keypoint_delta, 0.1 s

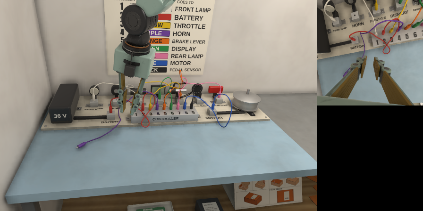R -90 437 761, -13 98 14, 98 15 -16, 27. Base. Camera 1414, 3 49 87, 100 -6 0

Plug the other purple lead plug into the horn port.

R471501502489499464488501457 B500500500
